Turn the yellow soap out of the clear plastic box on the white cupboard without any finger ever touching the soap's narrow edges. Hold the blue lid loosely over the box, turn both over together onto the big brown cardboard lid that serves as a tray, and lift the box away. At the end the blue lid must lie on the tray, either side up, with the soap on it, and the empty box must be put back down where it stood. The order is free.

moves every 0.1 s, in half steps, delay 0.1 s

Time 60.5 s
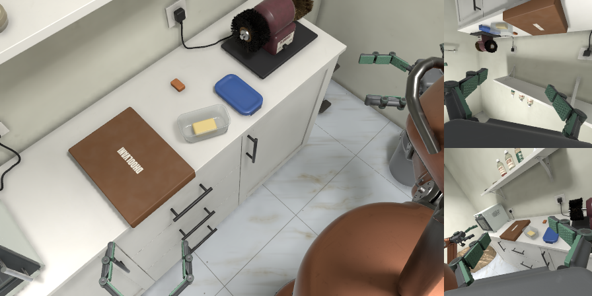C561 R582672392401507515516516597138e657754387 L457690300494507600402481496138e474759191

hold
L502502506499500502500
L505504517498500507500
L509510543494498516500
L516516570491498527500
L524524599487496538500
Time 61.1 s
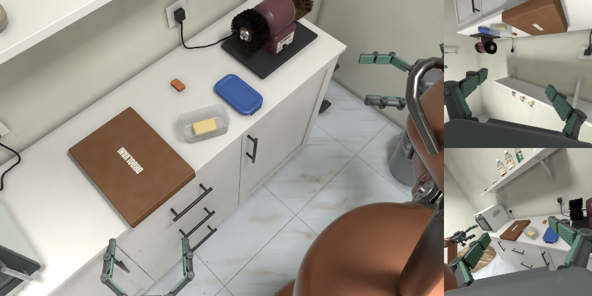C561 R582672392401507515516516597138e657754387 L458691303494508599403478496138e472758191

L534530621484496548500
L542534638479496553500e397414574
L548534643476498558500e389398604
L551532642474500558500e392396634
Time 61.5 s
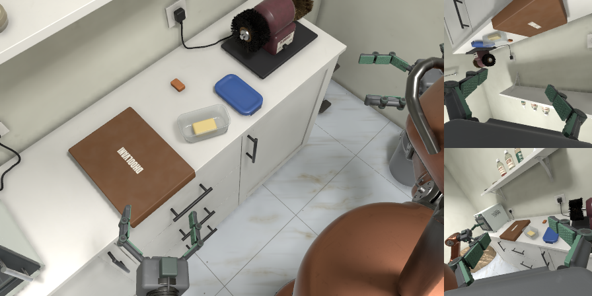C561 R582672392401507515516516597138e657754387 L462696323489515598412453497138e459748199

L554530637474502558500e409404658
L558530636471504557480e428414684
L563530637470504559500e452424703
L567530638466506561500e476428715
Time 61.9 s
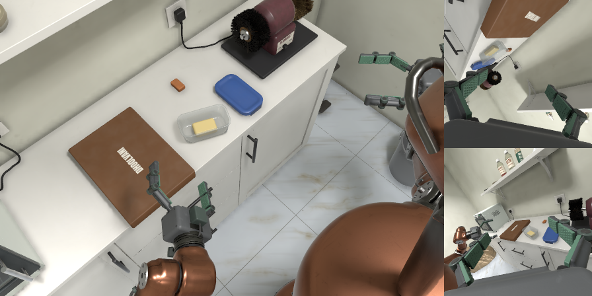C561 R582672392401507515516516597138e657753388 L471702348482525595433426507138e442732224

L573530638464508561500
L577530635462512562500
L580532634459514564500
L582532632457516565500
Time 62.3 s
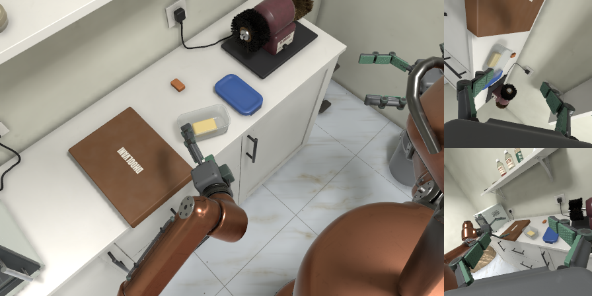C561 R582672392401507515516516597138e657753387 L483707372475536590464410526118e440721261

L585532629455518565500
L586532624453522564500
L585534618450526563500e594418645
L580534609448528561500e602424630
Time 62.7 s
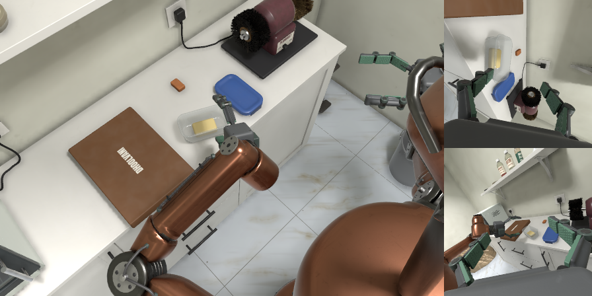C561 R582672392401507515516516597138e657754387 L497713395467548582503414551118e450706292

L578536602445530560500e608430614
L571536591445532558500e613434601
L567536584444534556500e616442588
L558538574444536554500e615452575
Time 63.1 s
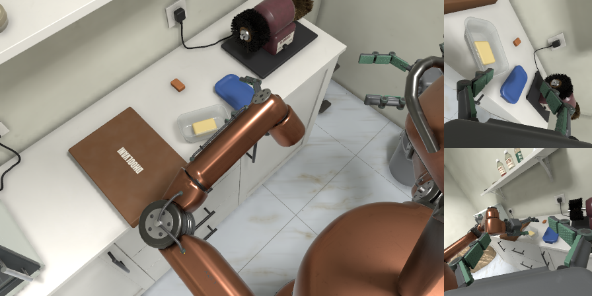C561 R582672392401507515516516597138e657753387 L510719413460559570540442571118e468693313

L548542566441540551500e612462564
L539544554445536543500
L528546542457530532500
L518542530472520520500
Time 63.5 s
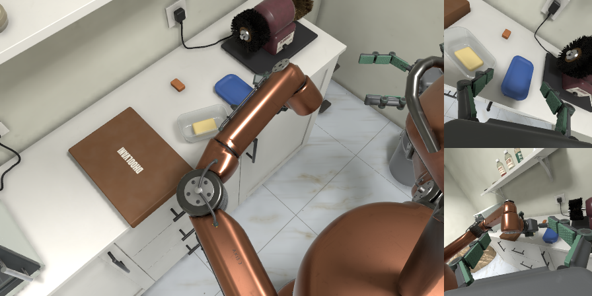C561 R582672392401507515516516597138e657754388 L518727426454569557568485572118e488685325

L507536519486512510500
L501524510
hold
hold
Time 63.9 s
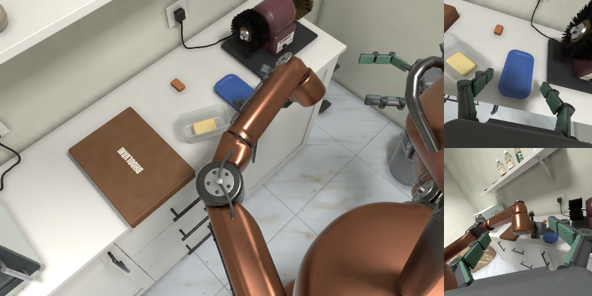C561 R582672392401507515516516597138e657754388 L520733430453571552575501567118e496686328

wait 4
L499498498
hold
hold
L500502500
L499508502
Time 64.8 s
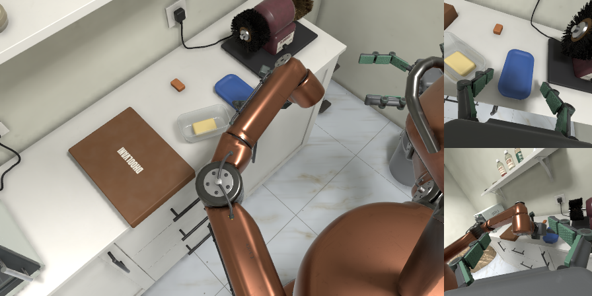C561 R582672392401507515516516597138e657754387 L520734430453571552575500566118e495686328

L496518507499498498500
L492528510
L491538513
L491542513
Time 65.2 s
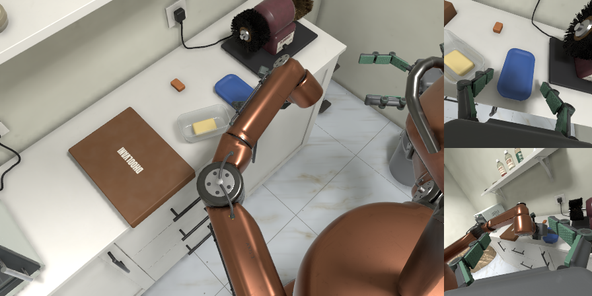C561 R582672392401507515516516597138e657754388 L519736431453572552574500567118e496688329

L489544513498500501500
L489538513
L488530511
L492520508502500499464
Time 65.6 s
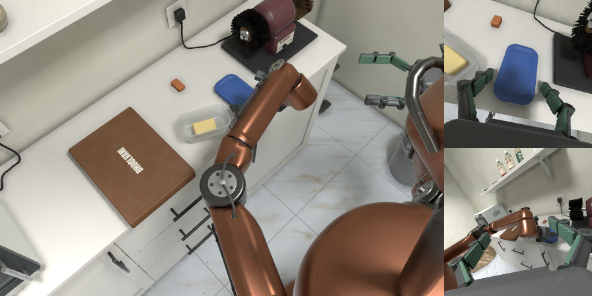C561 R582672392401507515516516597138e657754388 L518744434453572551574501567118e498692329

hold
hold
hold
hold
